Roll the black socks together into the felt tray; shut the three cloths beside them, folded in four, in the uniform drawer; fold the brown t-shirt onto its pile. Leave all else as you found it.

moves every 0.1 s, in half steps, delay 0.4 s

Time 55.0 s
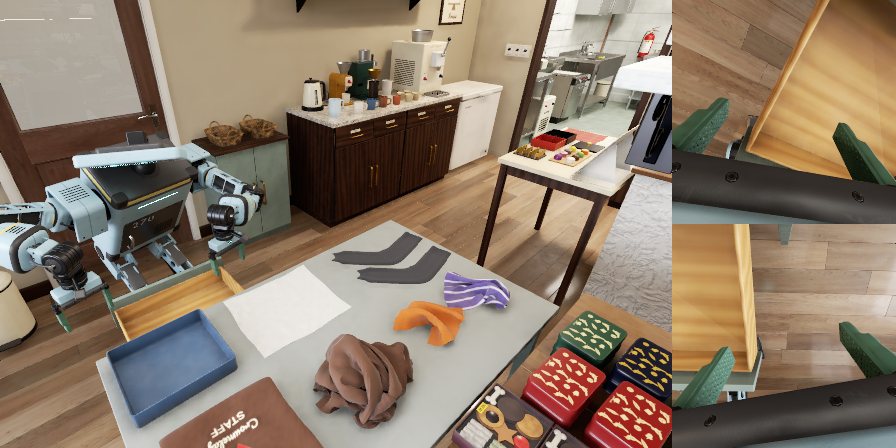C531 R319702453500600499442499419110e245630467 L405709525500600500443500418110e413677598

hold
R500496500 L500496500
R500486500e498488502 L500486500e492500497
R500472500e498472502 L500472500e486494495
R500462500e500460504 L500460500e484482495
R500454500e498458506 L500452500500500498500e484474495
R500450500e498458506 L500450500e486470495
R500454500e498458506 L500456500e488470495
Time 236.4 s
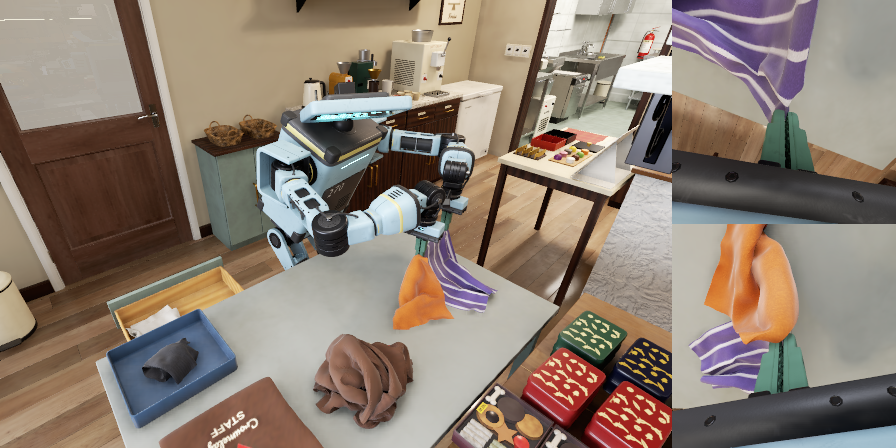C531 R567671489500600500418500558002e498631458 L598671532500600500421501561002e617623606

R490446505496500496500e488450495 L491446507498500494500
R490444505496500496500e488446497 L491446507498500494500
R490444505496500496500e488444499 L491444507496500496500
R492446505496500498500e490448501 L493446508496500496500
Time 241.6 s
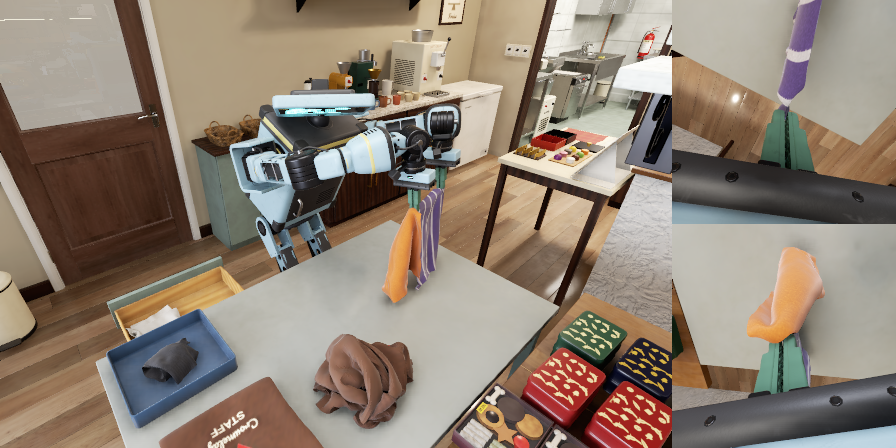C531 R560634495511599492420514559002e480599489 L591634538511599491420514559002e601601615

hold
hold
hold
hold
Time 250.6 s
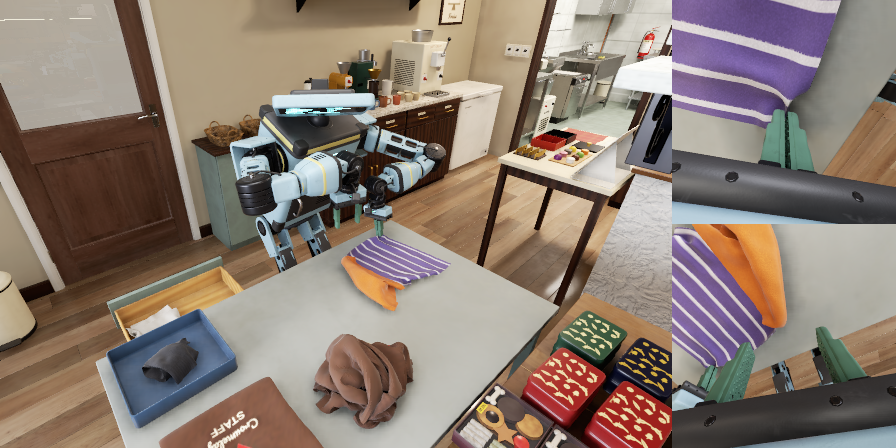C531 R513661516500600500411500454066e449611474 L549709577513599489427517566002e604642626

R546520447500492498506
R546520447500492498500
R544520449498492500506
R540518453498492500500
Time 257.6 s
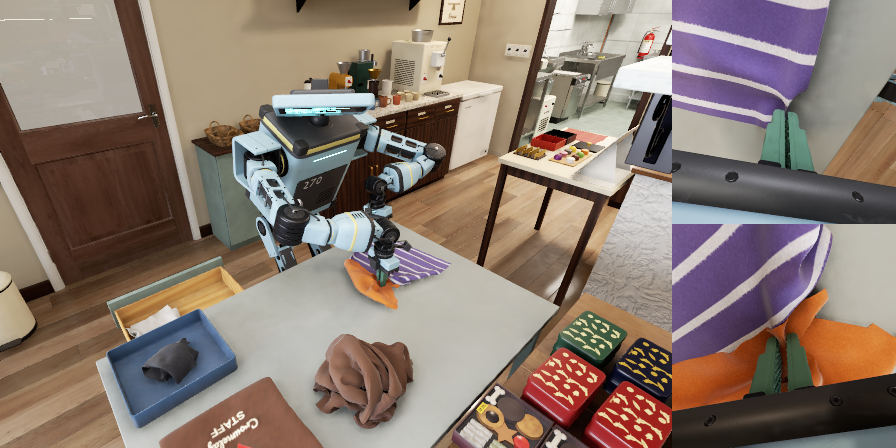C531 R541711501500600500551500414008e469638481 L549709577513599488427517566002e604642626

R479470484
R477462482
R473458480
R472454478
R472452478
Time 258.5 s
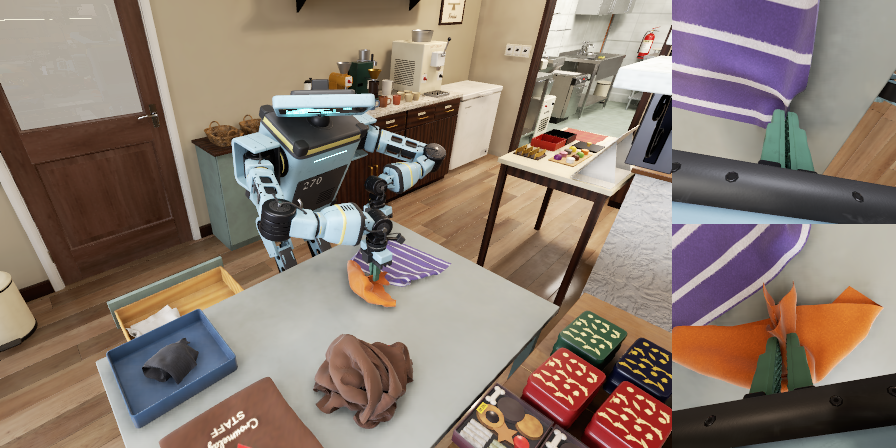C531 R533699495500600500551500414008e460631476 L549709577513599488427517566002e604642626

R485478489
R492488495
hold
hold
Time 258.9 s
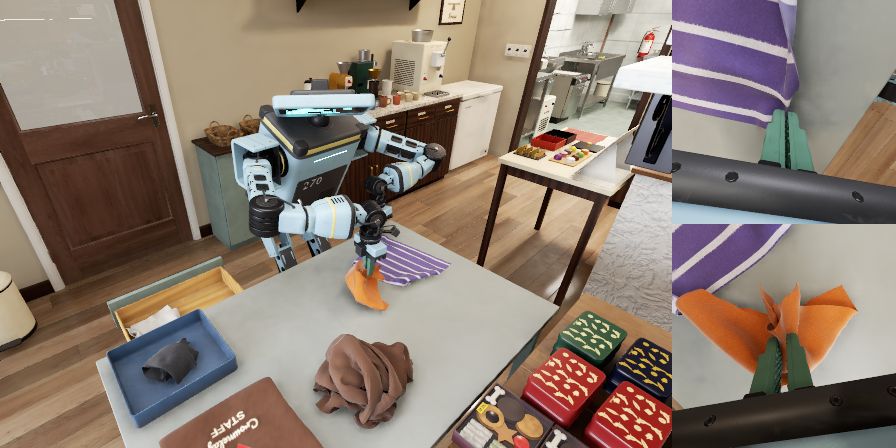C531 R528689491500600500551500414008e453627474 L549709577513599488427517566002e604642626

hold
hold
hold
hold
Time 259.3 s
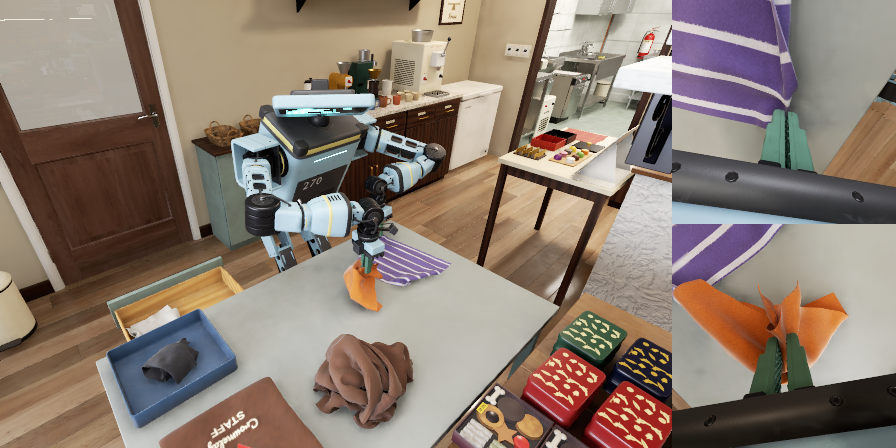C531 R526687490500600500551500414008e451625473 L549709577513599489427517566002e604642626

hold
R488500501500506500500e488492497
R474502502500510500500
R464502503498514500500
R458504505500518500500
R452504504500520500500
R448504504500520502500
R448504504500520502500
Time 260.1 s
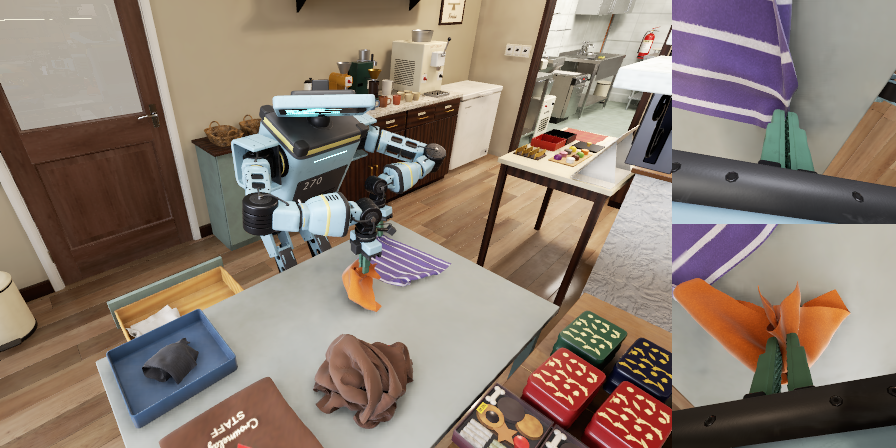C531 R523687490500600500548500412008e448624473 L549709577513599489427517566002e604642626

R448506504500522500500
R452506502500520500500
R456506501502518500500
R460508499502518502500
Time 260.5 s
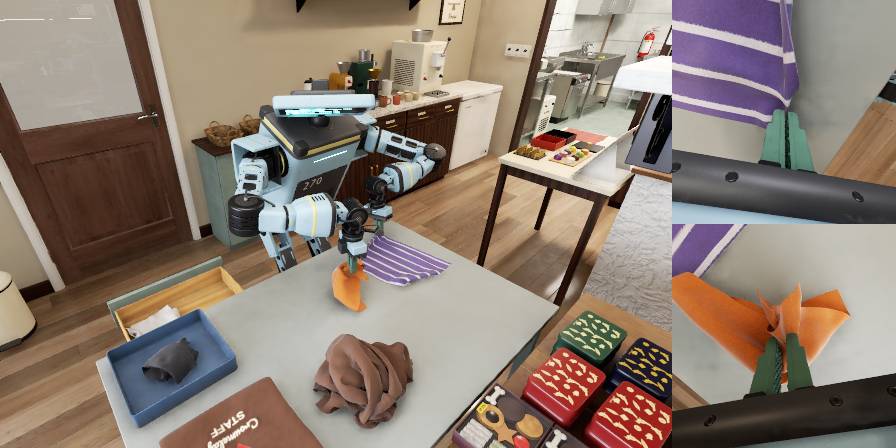C531 R511688491500600500533500405008e436625471 L549709577513599488427517566002e604642626

R460508495500516502500
R462508493500516500500e460494505
R462510493500516500500
R462510493500516502500
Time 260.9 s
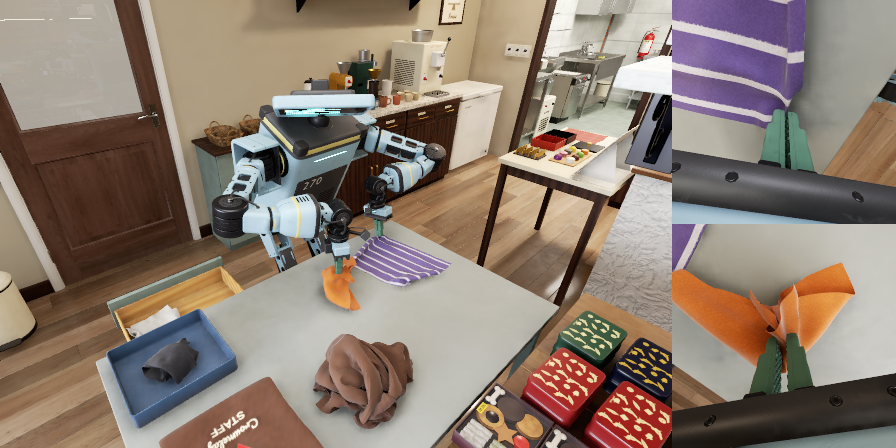C531 R502690491501600500520500402008e428626472 L548709577513599488427517566002e604642626

R464512493500516502500
R469510492498514500500
R471510490498512500500
R475508490500510502500
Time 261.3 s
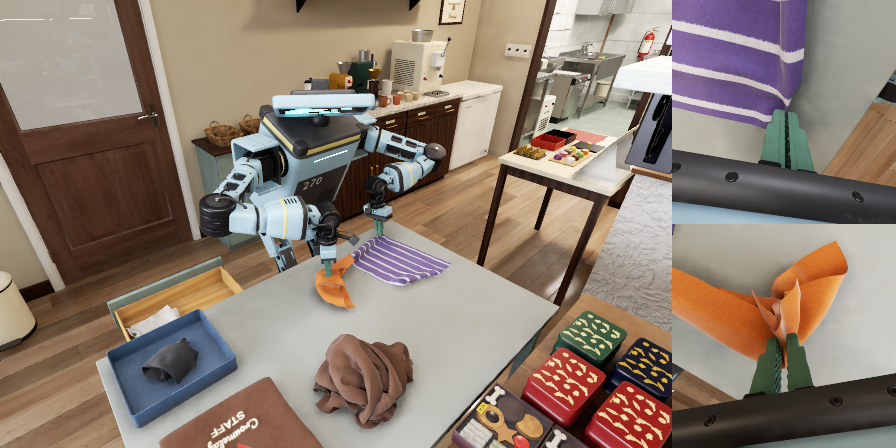C531 R494692490500600500507500400008e419625473 L548709576513599488427517566002e604642626

R479506492500508502500
R486502493
hold
hold
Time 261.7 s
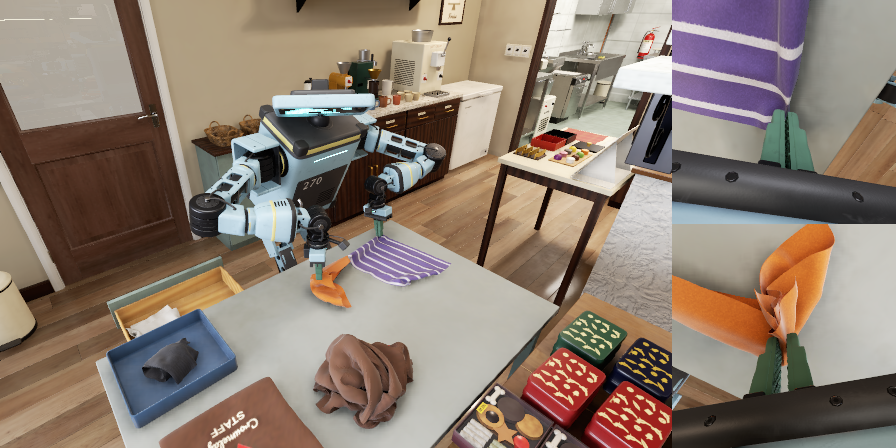C531 R487694489501600500496500400008e412626474 L548709576512598488427517566002e604642626

hold
hold
R493500485
R488500479
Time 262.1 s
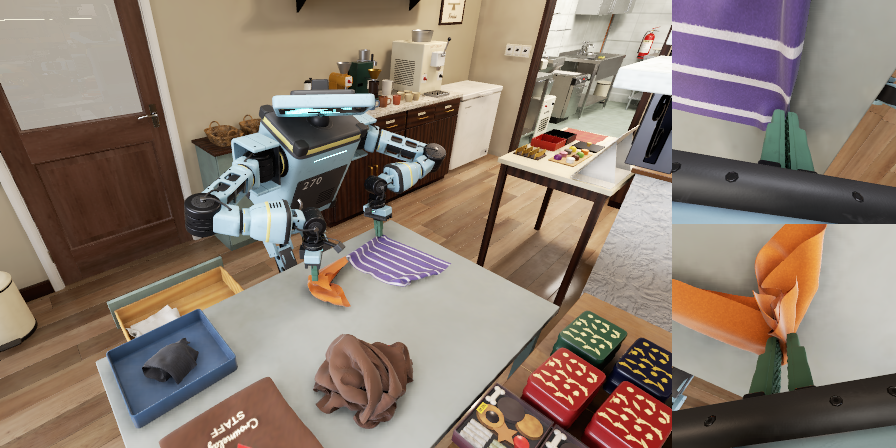C531 R485695489501600502492502400008e409627475 L548708576512598487427517566002e604642626

R486498477
R486498477
L507504511504500496500
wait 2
R495498490
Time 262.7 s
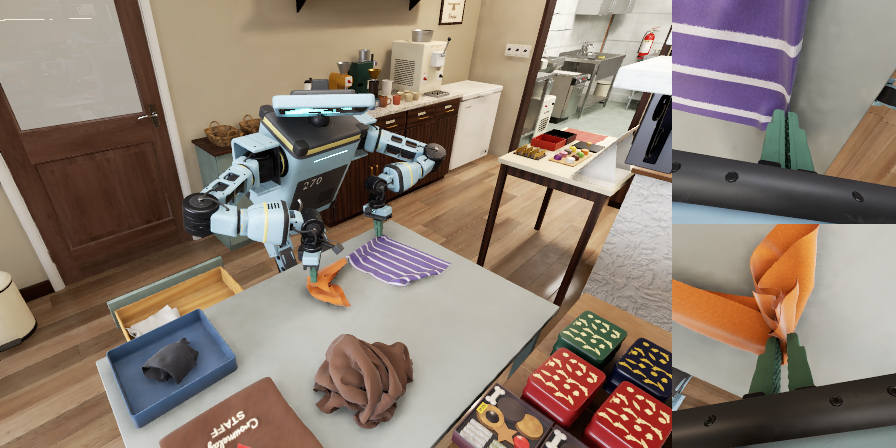C531 R483695487502600502492502400009e407627476 L548708575511598486427518566002e604642626

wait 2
R491498483
R488498477
R484498475
R484498475
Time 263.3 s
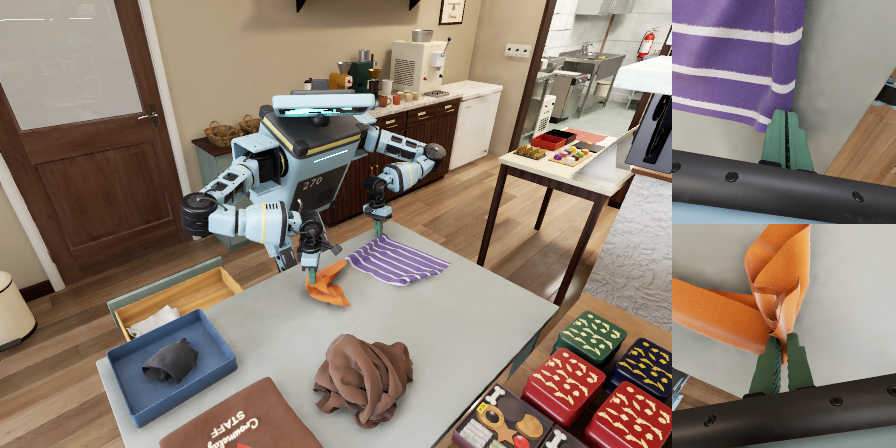C531 R483695487501600502492502400009e407627476 L548708576511598486427518567001e604642626

hold
hold
R491498483
hold
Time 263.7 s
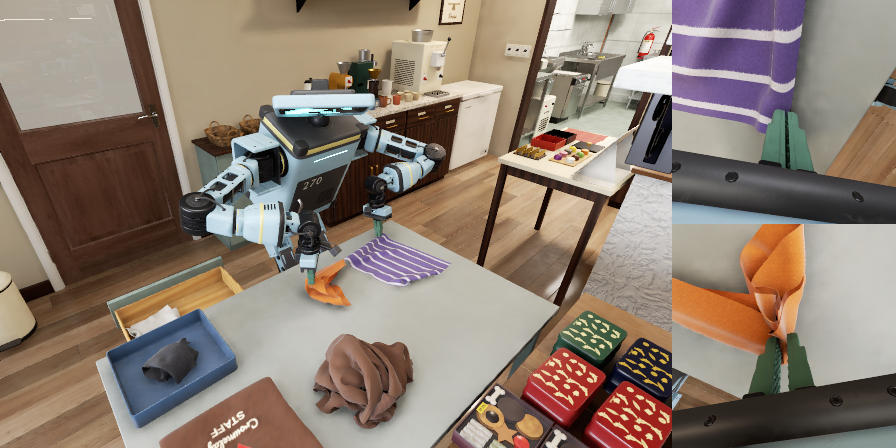C531 R482695485502600503492503400009e405627477 L547708575511598486428518567001e604642626

hold
R486498477
R482498471
R480498468
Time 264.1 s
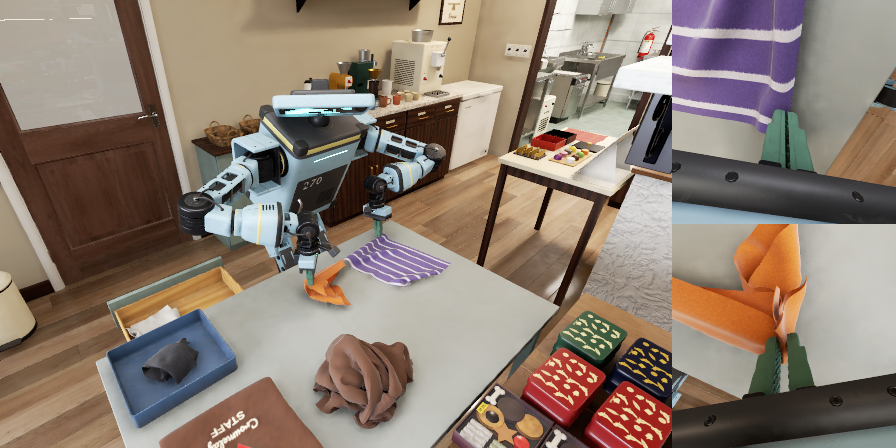C531 R481695484502600503492503400009e404627477 L547708575511598485428518567001e604642626

R480498468
hold
R486498475
hold
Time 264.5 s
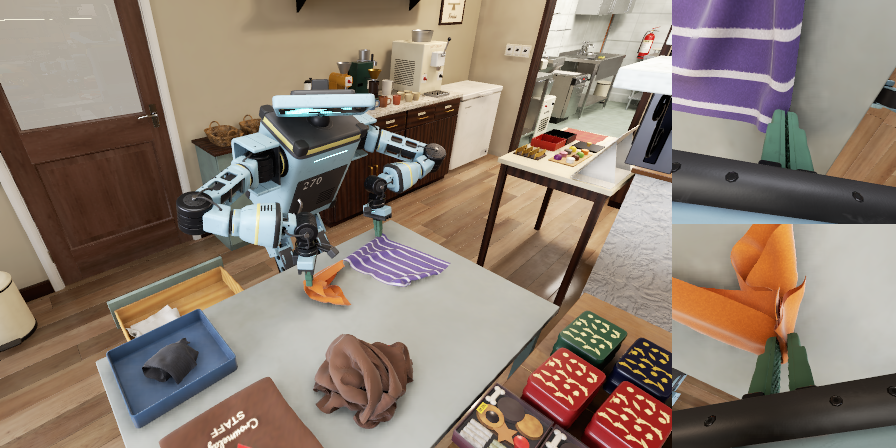C531 R480695483502600504493504400009e403627477 L547708575511598485428518567001e604642626

hold
R491500485
R498504494
R504506502
R509508509
